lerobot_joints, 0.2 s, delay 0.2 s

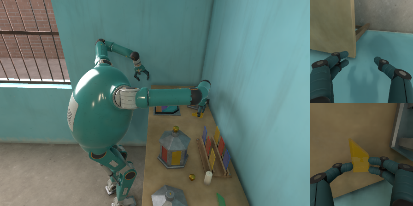R joints 102 52 -85 71 96 -77 5, 607 -208 839, 0 0 -100, 82 57 0, 32, tips 0 -26 130, 12 22 131, -12 23 130. L joints 86 105 -66 136 -101 71 -151, 419 345 932, 34 9 -94, -83 51 -25, 60, tips 0 39 145, 12 -38 147, -12 -38 147. Torso joints 427. Base. Camera -240 -1026 1627, 42 74 -53, 87 -49 2
{"right_j1.pos": 101.6, "right_j2.pos": 52.1, "right_j3.pos": -85.0, "right_j4.pos": 70.7, "right_j5.pos": 95.7, "right_j6.pos": -77.5, "right_j7.pos": 4.9, "right_grip.pos": 25, "right_thumb_x.pos": 0.0, "right_thumb_y.pos": -26.4, "right_thumb_z.pos": 129.6, "right_index_x.pos": 11.5, "right_index_y.pos": 22.5, "right_index_z.pos": 130.6, "right_middle_x.pos": -11.5, "right_middle_y.pos": 22.7, "right_middle_z.pos": 130.4, "left_j1.pos": 85.7, "left_j2.pos": 104.8, "left_j3.pos": -65.9, "left_j4.pos": 136.3, "left_j5.pos": -101.1, "left_j6.pos": 71.1, "left_j7.pos": -150.8, "left_grip.pos": 48, "left_thumb_x.pos": 0.0, "left_thumb_y.pos": 39.1, "left_thumb_z.pos": 145.2, "left_index_x.pos": 11.5, "left_index_y.pos": -38.3, "left_index_z.pos": 146.6, "left_middle_x.pos": -11.5, "left_middle_y.pos": -38.2, "left_middle_z.pos": 146.6, "t1.pos": 427.4, "forward.pos": 0.0, "left.pos": 0.0, "turn_left.pos": 0.0}

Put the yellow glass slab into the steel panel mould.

{"right_j1.pos": 102.1, "right_j2.pos": 55.0, "right_j3.pos": -84.1, "right_j4.pos": 75.3, "right_j5.pos": 95.6, "right_j6.pos": -78.6, "right_j7.pos": -0.9, "right_grip.pos": 13, "right_thumb_x.pos": 0.0, "right_thumb_y.pos": -18.4, "right_thumb_z.pos": 125.6, "right_index_x.pos": 11.5, "right_index_y.pos": 15.5, "right_index_z.pos": 127.6, "right_middle_x.pos": -11.5, "right_middle_y.pos": 15.7, "right_middle_z.pos": 127.4, "left_j1.pos": 85.7, "left_j2.pos": 104.8, "left_j3.pos": -65.9, "left_j4.pos": 136.4, "left_j5.pos": -101.1, "left_j6.pos": 71.1, "left_j7.pos": -150.7, "left_grip.pos": 48, "left_thumb_x.pos": 0.0, "left_thumb_y.pos": 39.3, "left_thumb_z.pos": 145.3, "left_index_x.pos": 11.5, "left_index_y.pos": -38.7, "left_index_z.pos": 146.4, "left_middle_x.pos": -11.5, "left_middle_y.pos": -38.6, "left_middle_z.pos": 146.4, "t1.pos": 427.4, "forward.pos": 0.0, "left.pos": -0.1, "turn_left.pos": 0.0}
